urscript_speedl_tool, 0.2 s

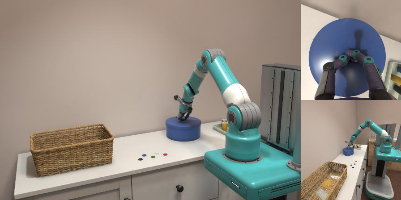R 161 490 1577, -16 84 52, 76 -23 61, 0, tips 0 -5 120, 10 -5 118, -10 21 123. Camera 593, -1 23 97, 100 3 0

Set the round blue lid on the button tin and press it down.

speedl(in_tool([0.002, 0.008, -0.003, 0.00, 0.00, 0.00]), a=5)
rq_move(255)
set_thumb([0.000, -0.013, 0.008])
set_index([0.000, 0.013, 0.010])
set_middle([0.000, 0.011, 0.004])
